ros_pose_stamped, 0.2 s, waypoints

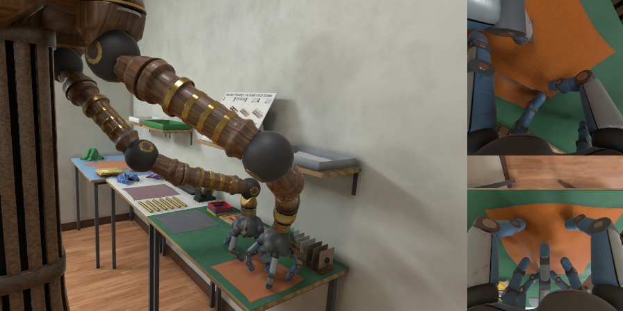R 590 -359 28, 2 20 -98, -64 76 14, 112, tips 0 -66 179, 66 0 179, 0 66 179, -66 0 179. L 604 -217 15, 0 -2 -100, -100 9 0, 15, tips 0 22 170, 135 0 167, 0 -13 165, -138 0 164. Base. Camera -209 -1042 627, 65 74 -17, 76 -65 5
right_pose: {position: {x: 0.5900, y: -0.3589, z: 0.0279}, orientation: {x: -0.337, y: 0.936, z: 0.090, w: 0.042}}
right_gripper: {position: 0.1116}
right_thumb: {thumb_x: 0.0000, thumb_y: -0.0657, thumb_z: 0.1791}
right_index: {index_x: 0.0658, index_y: 0.0001, index_z: 0.1789}
right_middle: {middle_x: 0.0003, middle_y: 0.0655, middle_z: 0.1786}
right_ring: {ring_x: -0.0656, ring_y: 0.0002, ring_z: 0.1790}
left_pose: {position: {x: 0.6039, y: -0.2174, z: 0.0151}, orientation: {x: 0.673, y: -0.740, z: 0.005, w: 0.007}}
left_gripper: {position: 0.0152}
left_thumb: {thumb_x: 0.0000, thumb_y: 0.0223, thumb_z: 0.1697}
left_index: {index_x: 0.1353, index_y: -0.0002, index_z: 0.1666}
left_middle: {middle_x: -0.0003, middle_y: -0.0125, middle_z: 0.1654}
left_ring: {ring_x: -0.1380, ring_y: 0.0000, ring_z: 0.1644}
base: {forward: 0.0000, left: 0.0000, turn_left: 0.000}

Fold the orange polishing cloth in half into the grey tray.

right_pose: {position: {x: 0.5899, y: -0.3582, z: 0.0254}, orientation: {x: -0.338, y: 0.935, z: 0.094, w: 0.045}}
right_gripper: {position: 0.1131}
right_thumb: {thumb_x: 0.0000, thumb_y: -0.0668, thumb_z: 0.1796}
right_index: {index_x: 0.0660, index_y: -0.0003, index_z: 0.1788}
right_middle: {middle_x: 0.0003, middle_y: 0.0659, middle_z: 0.1786}
right_ring: {ring_x: -0.0660, ring_y: 0.0002, ring_z: 0.1790}
left_pose: {position: {x: 0.6033, y: -0.2177, z: 0.0144}, orientation: {x: 0.672, y: -0.740, z: 0.005, w: 0.007}}
left_gripper: {position: 0.0336}
left_thumb: {thumb_x: 0.0000, thumb_y: 0.0393, thumb_z: 0.1787}
left_index: {index_x: 0.1353, index_y: -0.0002, index_z: 0.1656}
left_middle: {middle_x: -0.0003, middle_y: -0.0345, middle_z: 0.1784}
left_ring: {ring_x: -0.1360, ring_y: 0.0000, ring_z: 0.1664}
base: {forward: 0.0001, left: 0.0001, turn_left: 0.000}
